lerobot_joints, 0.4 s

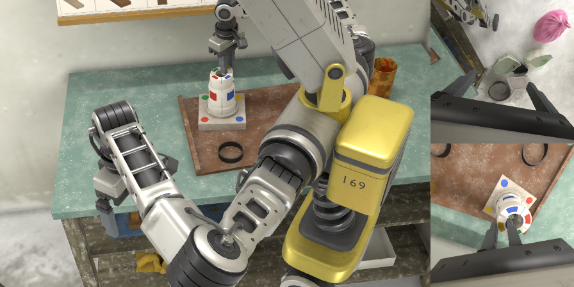R joints 84 62 -97 80 89 -78 34, 478 -407 193, 0 0 -100, 27 96 0, 20. L joints 20 117 3 127 125 -93 33, 270 343 433, 0 0 -100, 0 100 0, 110. Torso joints 482. Base. Camera -193 820 1216, 36 -62 -70, -87 -49 -2
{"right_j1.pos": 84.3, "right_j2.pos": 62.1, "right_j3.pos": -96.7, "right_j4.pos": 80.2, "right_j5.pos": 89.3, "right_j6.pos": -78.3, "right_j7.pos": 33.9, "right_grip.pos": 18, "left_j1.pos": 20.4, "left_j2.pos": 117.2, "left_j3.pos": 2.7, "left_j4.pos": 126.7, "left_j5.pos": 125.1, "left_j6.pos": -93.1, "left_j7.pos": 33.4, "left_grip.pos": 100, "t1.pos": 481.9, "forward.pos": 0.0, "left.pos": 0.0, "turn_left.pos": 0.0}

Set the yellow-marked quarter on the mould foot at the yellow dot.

{"right_j1.pos": 83.2, "right_j2.pos": 61.8, "right_j3.pos": -96.8, "right_j4.pos": 79.8, "right_j5.pos": 89.0, "right_j6.pos": -77.1, "right_j7.pos": 33.8, "right_grip.pos": 9, "left_j1.pos": 20.5, "left_j2.pos": 117.2, "left_j3.pos": 2.6, "left_j4.pos": 126.7, "left_j5.pos": 125.1, "left_j6.pos": -93.1, "left_j7.pos": 33.3, "left_grip.pos": 100, "t1.pos": 482.0, "forward.pos": 0.1, "left.pos": 0.0, "turn_left.pos": 0.0}
